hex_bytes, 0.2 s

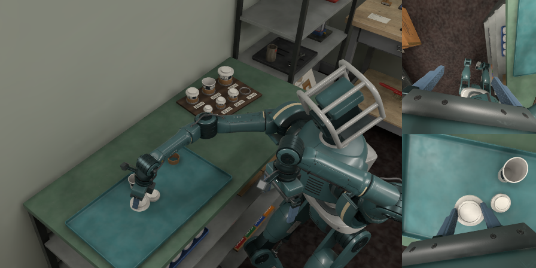R -204 1335 1089, -22 97 6, 26 0 96, 53. L 242 994 806, 0 100 0, -44 0 90, 110. Base. Camera 1422, 2 67 74, 100 -2 0

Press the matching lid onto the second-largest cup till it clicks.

8239FB6D67F17E984E8C7800800800800800800000800800800
